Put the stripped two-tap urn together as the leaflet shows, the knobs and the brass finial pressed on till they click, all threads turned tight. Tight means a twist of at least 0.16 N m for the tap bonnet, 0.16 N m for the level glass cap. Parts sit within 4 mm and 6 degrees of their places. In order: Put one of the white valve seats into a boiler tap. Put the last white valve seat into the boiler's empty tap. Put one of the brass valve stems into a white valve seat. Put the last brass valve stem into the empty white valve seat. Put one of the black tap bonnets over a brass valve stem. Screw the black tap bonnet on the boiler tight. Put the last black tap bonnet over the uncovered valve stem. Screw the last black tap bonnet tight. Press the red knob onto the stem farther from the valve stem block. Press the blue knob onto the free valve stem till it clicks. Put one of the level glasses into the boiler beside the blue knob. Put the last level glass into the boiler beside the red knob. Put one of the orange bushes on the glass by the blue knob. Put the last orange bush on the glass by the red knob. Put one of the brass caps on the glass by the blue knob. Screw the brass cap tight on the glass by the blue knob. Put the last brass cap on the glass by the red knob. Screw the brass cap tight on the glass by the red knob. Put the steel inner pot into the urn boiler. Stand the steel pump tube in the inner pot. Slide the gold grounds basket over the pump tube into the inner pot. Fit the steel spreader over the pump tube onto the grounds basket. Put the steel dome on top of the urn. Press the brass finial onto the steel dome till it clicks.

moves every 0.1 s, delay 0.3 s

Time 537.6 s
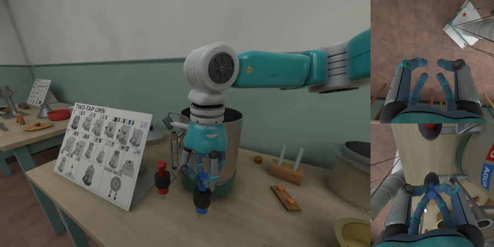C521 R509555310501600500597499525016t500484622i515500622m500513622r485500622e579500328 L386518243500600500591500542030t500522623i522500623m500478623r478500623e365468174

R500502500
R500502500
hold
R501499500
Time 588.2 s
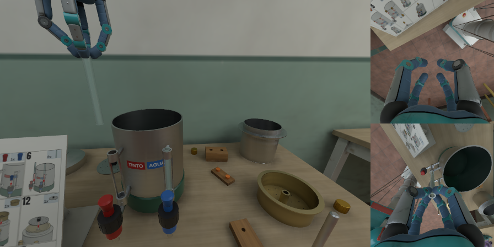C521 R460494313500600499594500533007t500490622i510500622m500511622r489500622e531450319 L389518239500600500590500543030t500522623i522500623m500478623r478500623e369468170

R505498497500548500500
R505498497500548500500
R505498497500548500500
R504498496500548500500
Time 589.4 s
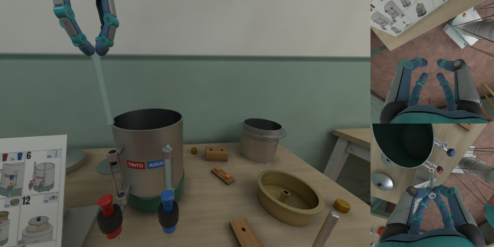C521 R465493311500600500474500403007t500490622i510500622m500511622r489500622e537439317 L389518239500600500590500543030t500522623i522500623m500478623r478500623e369468170

R502505499500511500500
R501505499
R500503499
hold
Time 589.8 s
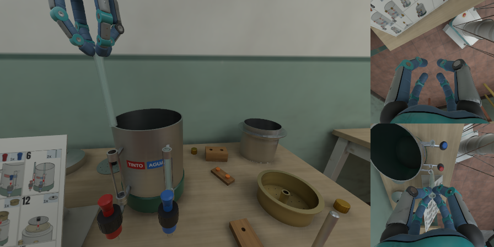C521 R467494310500600500439500421007t500490622i510500622m500511622r489500622e539436316 L389518239500600500590500543030t500522623i522500623m500478623r478500623e369468170

hold
hold
hold
R500503500
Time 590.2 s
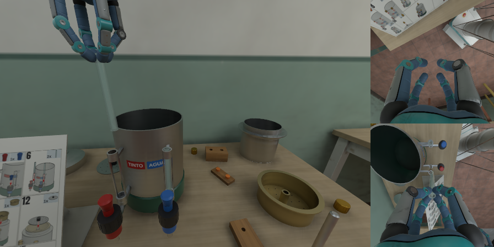C521 R467496309500600500436500423007t500490622i510500622m500511622r489500622e539437316 L389518239500600500590500543030t500522623i522500623m500478623r478500623e369468170

R498507500
R496513501
R495517501500500501500
R495517501
R496513501
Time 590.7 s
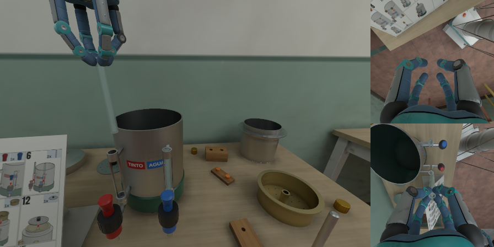C521 R466498310500600500436500423007t500490622i510500622m500511622r489500622e537439317 L389518239500600500590500543030t500522623i522500623m500478623r478500623e369468170

R497509500
R498504499501500501500
R500501499
hold
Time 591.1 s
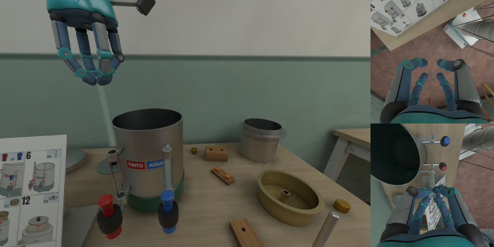C521 R464506311499600499436499423007t500490622i510500622m500511622r489500622e535442318 L389518239500600500590500543030t500522623i522500623m500478623r478500623e369468170

hold
hold
hold
R500500499
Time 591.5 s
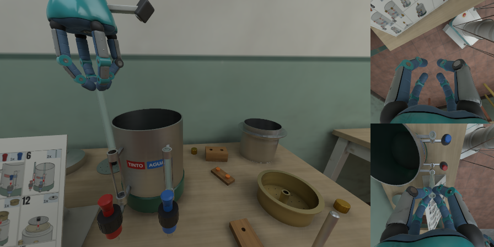C521 R464507311498600500436499423007t500490622i510500622m500511622r489500622e535442318 L389518239500600500590500543030t500522623i522500623m500478623r478500623e369468170

R500502499
R500504499
R500503499
R500502499
R500502499
R500502499
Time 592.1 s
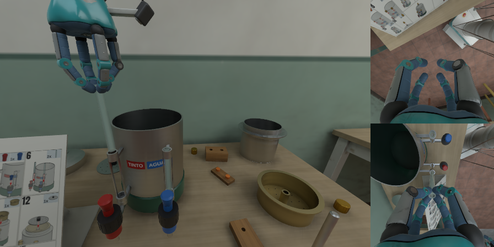C521 R464508310498600500436499423007t500490622i510500622m500511622r489500622e535443318 L389518239500600500590500543030t500522623i522500623m500478623r478500623e369468170

R501498499
R501498500
hold
hold
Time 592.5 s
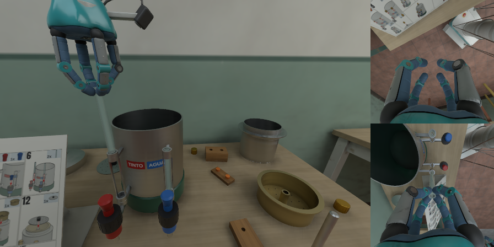C521 R463509310498600500436499423007t500491622i510500622m500511622r490500622e535443318 L389518239500600500590500543030t500522623i522500623m500478623r478500623e369468170

hold
hold
hold
R500497499
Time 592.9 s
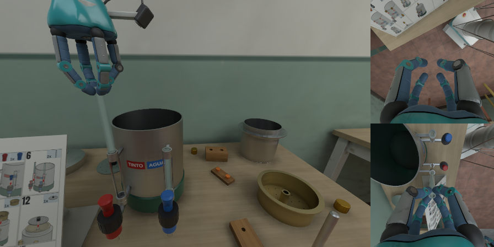C521 R463509310498600500436499423007t500491622i510500622m500511622r490500622e535443318 L389518239500600500590500543030t500522623i522500623m500478623r478500623e369468170

R501496499t500524481i464501467m500464465r537501465
hold
R501498499
hold
R500500499
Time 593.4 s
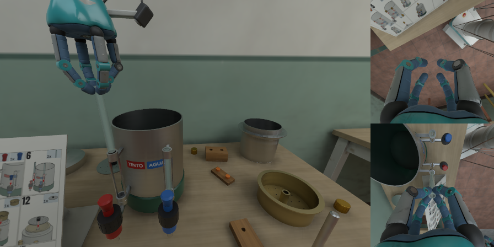C521 R463508310498600500436499423007t500490622i510500622m500511622r490500622e535443318 L389518239500600500590500543030t500522623i522500623m500478623r478500623e369468170

R501501499
R501501499
R501501499
R500502499
R500502499
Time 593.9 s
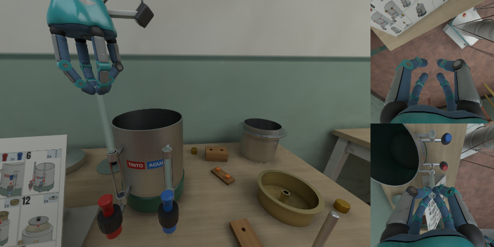C521 R463509310498600500436499423007t500490622i510500622m500510622r490500622e535443318 L389518239500600500590500543030t500522623i522500623m500478623r478500623e369468170

R500502499
R501502499
R501502500
R500501500
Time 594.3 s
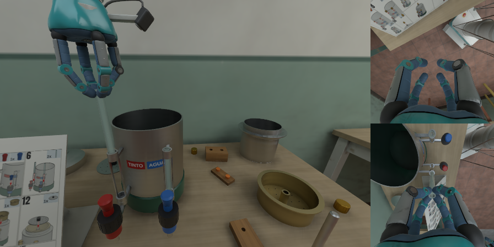C521 R463510310498600500436499423007t500490622i510500622m500510622r490500622e535443318 L389518239500600500590500543030t500522623i522500623m500478623r478500623e369468170

hold
hold
Rt500526480i463500465m500464467r536500466
R501501499
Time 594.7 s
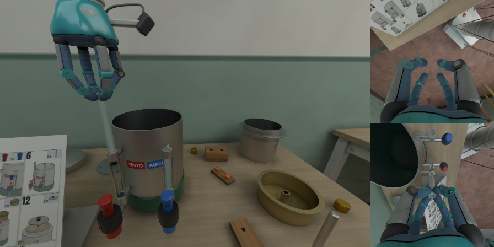C521 R464511310498600500436499423007t500490622i510500622m500510622r490500622e535444318 L389518239500600500590500543030t500522623i522500623m500478623r478500623e369468170

R501505499
R501511499
R500518499
R500524499
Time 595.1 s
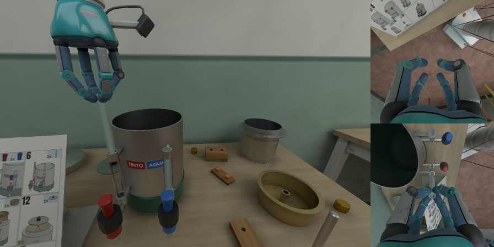C521 R463512310498600500436499423007t500490622i510500622m500510622r489500622e535444318 L389518239500600500590500543030t500522623i522500623m500478623r478500623e369468170

R501528499
R501528499
R501525500
R500520499
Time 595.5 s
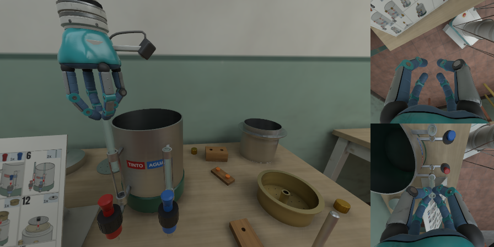C521 R463521310498600500436499423007t500490622i510500622m500510622r489500622e533448319 L389518239500600500590500543030t500522623i522500623m500478623r478500623e369468170

R500515499
R501511499
R501506499
R500503499
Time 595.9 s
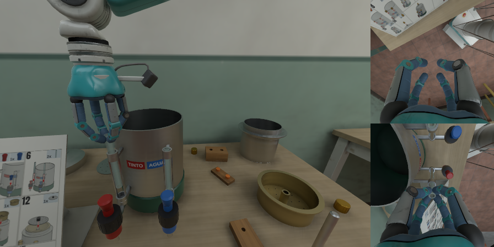C521 R463532310498600500436499423007t500490622i510500622m500510622r489500622e532454320 L389518239500600500590500543030t500522623i522500623m500478623r478500623e369468170

R500502499
R500502499
R500501499
R500501499
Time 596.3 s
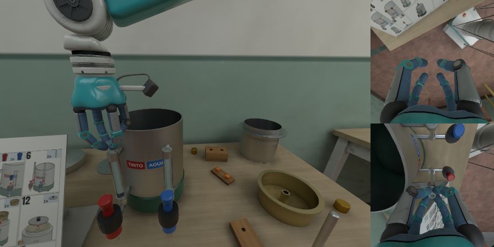C521 R463535310498600500436499423007t500490622i510500622m500510622r489500622e531456321 L389518239500600500590500543030t500522623i522500623m500478623r478500623e369468170

R501502499
R501503499
R500503499
R500502499
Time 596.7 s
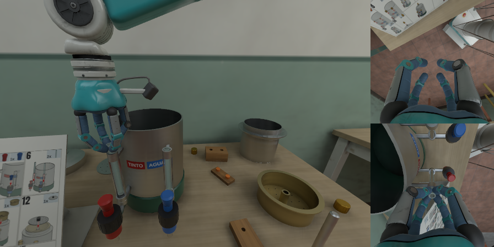C521 R464537310498600500436499423007t500490622i509500622m500510622r489500622e531457321 L389518239500600500590500543030t500522623i522500623m500478623r478500623e369468170

hold
hold
R500499499
hold
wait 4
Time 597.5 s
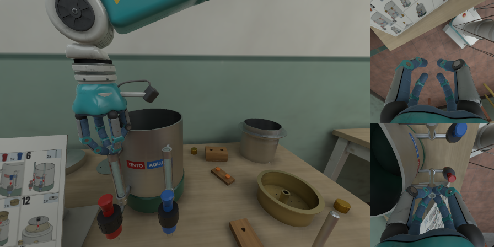C521 R463538310498600500436499423007t500490622i509500622m500510622r489500622e530458321 L389518239500600500590500543030t500522623i522500623m500478623r478500623e369468170

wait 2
Rt500521484i468500474m500469475r532500474
Rt500509495i486500492m500486492r514500492
Rt500499500i501500500m500501500r499500500
Rt500498500i502500500m500502500r498500500
Rt500497500i503500500m500503500r498500500
Rt500497499i503500499m500503499r497500499
Rt500494500i507500500m500505500r495500500
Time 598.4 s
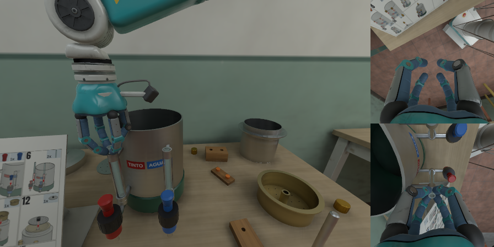C521 R463538310498600500436499423009t500489622i510500623m500511623r488500623e530458321 L389518239500600500590500543030t500522623i522500623m500478623r478500623e369468170

R501498500
Rt500497501m500504501
hold
Rr499500500
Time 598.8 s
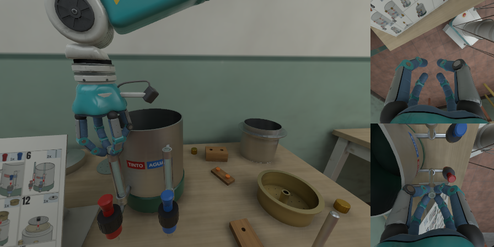C521 R463538310498600500436499423017t500484622i515500622m500515622r485500622e530458321 L389518239500600500590500543030t500522623i522500623m500478623r478500623e369468170

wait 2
R500497500t500505500i495500500m500495500r504500500
R500495501
Rt500505500m500495500r505500500
R501498500t500505500i495500500m500495500r505500500
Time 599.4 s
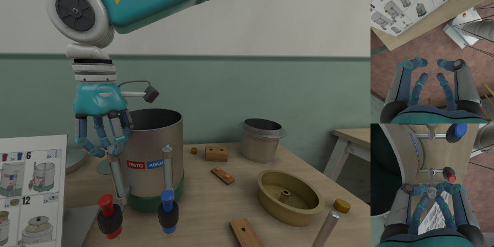C521 R464538310498600500436499423024t500482623i519500623m500519623r481500623e530458321 L389518239500600500590500543030t500522623i522500623m500478623r478500623e369468170

Rt500505500i495500500m500495500r505500500
Rt500505500i495500500m500495500r505500500
Rt500499500i499500500m500500499r505500500
Rt500507496i490500495m500489494r509500495
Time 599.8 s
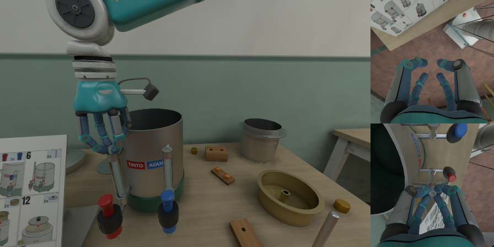C521 R463537311498600500436499423012t500488623i514500623m500513624r487500623e531457321 L389518239500600500590500543030t500522623i522500623m500478623r478500623e369468170

Rt500518488i475500483m500473482r524500483
Rt500527480i463500468m500463469r534500469
R500498499t500522484i469500475m500468475r529500476
R500495499t500521486i471500478m500470478r527500479
R500490500499500500500
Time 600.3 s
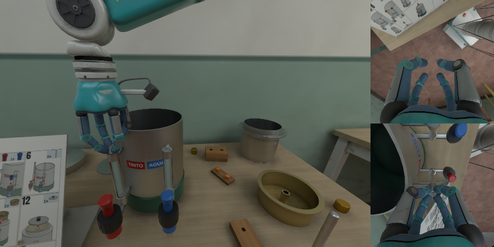C521 R464537311498600500436499423008t500490623i512500623m500511623r490500623e531457321 L389518239500600500590500543030t500522623i522500623m500478623r478500623e369468170

R501485500
R501483499
R501485499
R500490500499500500500
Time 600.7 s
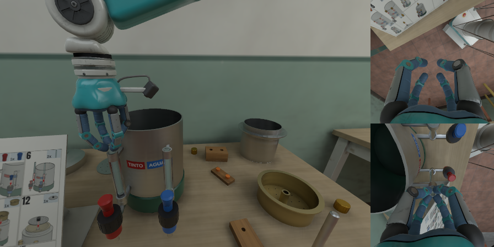C521 R463535311499600500436499423007t500490622i511500623m500511623r491500622e531457321 L389518239500600500590500543030t500522623i522500623m500478623r478500623e369468170

R500495500
hold
hold
hold
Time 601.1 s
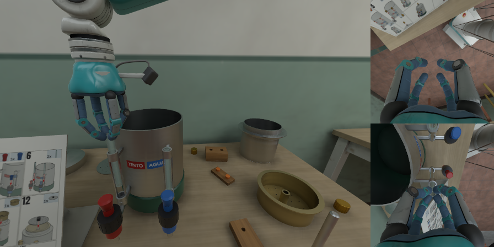C521 R464530311498600499436498423007t500490623i511500623m500511623r491500622e532454321 L389518239500600500590500543030t500522623i522500623m500478623r478500623e369468170

R500501499
R500504499
R500508499
R501510499
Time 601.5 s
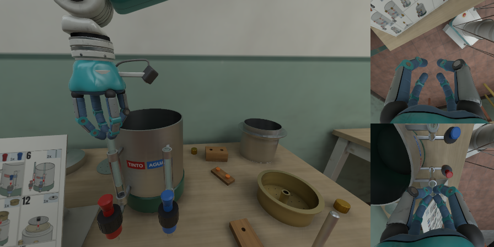C521 R464530311498600498436498423007t500490623i511500623m500511623r491500622e532454321 L389518239500600500590500543030t500522623i522500623m500478623r478500623e369468170

R501507499
R501504500
R500503500
R500502499
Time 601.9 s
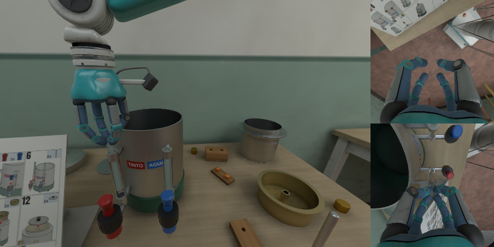C521 R464534311498600498436498423007t500490623i511500623m500511623r491500622e532456321 L389518239500600500590500543030t500522623i522500623m500478623r478500623e369468170

R501502499
R501502499
R500501499
R500501499
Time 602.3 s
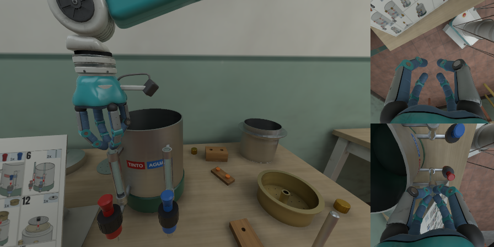C521 R463535311499600498436498423007t500490623i511500623m500511623r491500622e531457321 L389518239500600500590500543030t500522623i522500623m500478623r478500623e369468170

R500503499
R501503499
R501501500
Rt500523484i468500474m500467474r530500475
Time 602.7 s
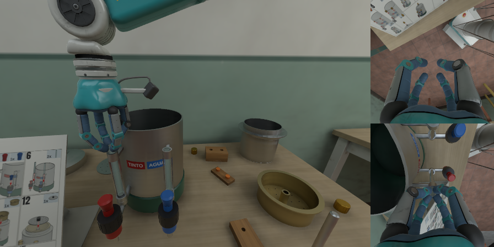C521 R463537311498600498436498423007t500490623i511500623m500511623r491500622e531458321 L389518239500600500590500543030t500522623i522500623m500478623r478500623e369468170

Rt500525481i465500470m500465469r533500471
Rt500527478i463500465m500462465r535500466
R500499500
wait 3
Rt500524483i467500472m500466472r532500473
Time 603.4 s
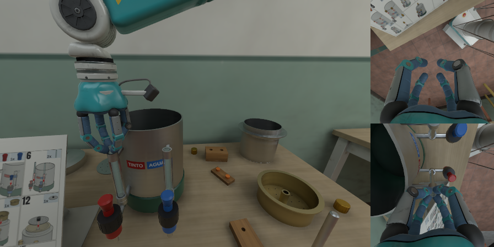C521 R463537311498600498436498423007t500491622i511500623m500511623r491500622e531458321 L389518239500600500590500543030t500522623i522500623m500478623r478500623e369468170

Rt500511494i484500491m500483491r515500491
Rt500499500i501500500m500501500r499500500
R501499499t500498500i502500500m500502500r498500500
Rt500497500i502500500m500503500r498500500
Rt500497499i503500499m500503499r497500499
Rt500494500i506500500m500506500r493500500
Ri505500500m500505500
Rt500496501r495500501
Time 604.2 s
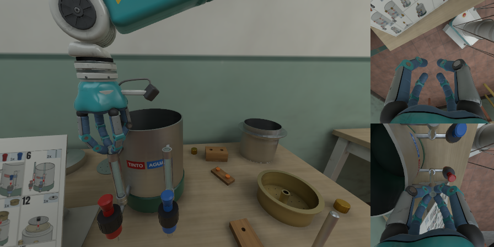C521 R463537311498600498436498423013t500488623i514500623m500514623r488500623e531458321 L389518239500600500590500543030t500522623i522500623m500478623r478500623e369468170

hold
hold
hold
Rt500505500i495500500m500495500r504500500
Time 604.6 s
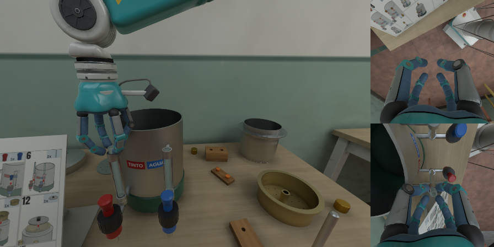C521 R464537311498600498436498423024t500482623i519500623m500519623r482500623e531458321 L389518239500600500590500543030t500522623i522500623m500478623r478500623e369468170

hold
Rt500505500i495500500m500495500r505500500
Rt500505500i495500500m500495500r505500500
Rt500505500i495500500m500495500r505500500
Rt500505500i495500500m500495500r505500500
Rt500500499i499500500m500499500r505500500
